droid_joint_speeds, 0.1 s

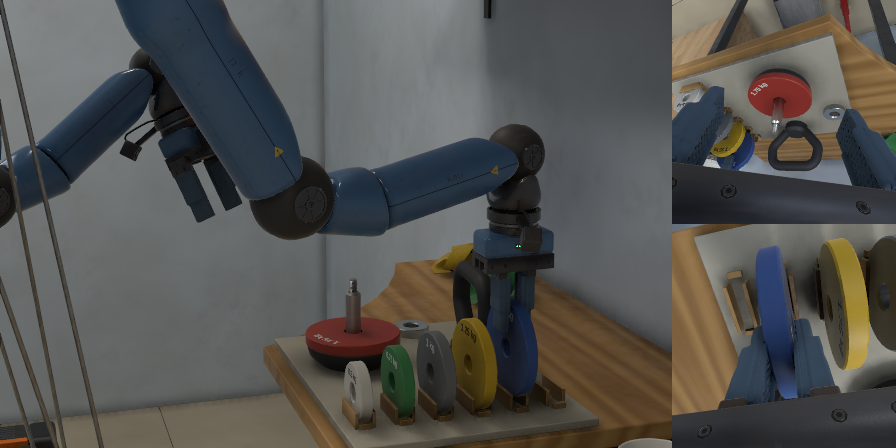R joints 17 24 77 0 -100 -77, 563 -363 127, 1 0 -100, -87 49 -1, 21. L joints -6 1 125 25 -111 -45, 441 90 237, 17 -41 -90, 89 45 -4, 94. Torso joints 781. Base. Camera -609 -1187 580, 70 68 -22, 70 -72 -1

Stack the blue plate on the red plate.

[-0.10, -0.33, 0.87, -0.11, 0.01, -0.07, 1.00, -0.01, 0.02, -0.03, -0.01, 0.01, 0.00, 0.00, 0.000, 0.000, 0.000, 0.00]
